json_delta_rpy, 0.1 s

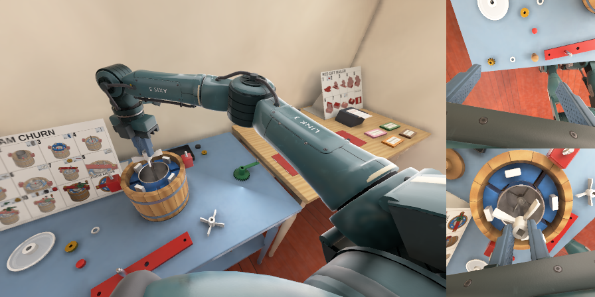R 549 14 246, 0 0 -100, -68 -73 0, 21. L 387 328 331, 0 1 -100, -33 -94 -1, 110. Base. Head -26 39. Camera 106 -37 560, 70 -34 -63, -44 -90 0

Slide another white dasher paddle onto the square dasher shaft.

{"right": {"position": {"x": 0.1, "y": 0.0, "z": -8.3}, "grip": 0.09}}
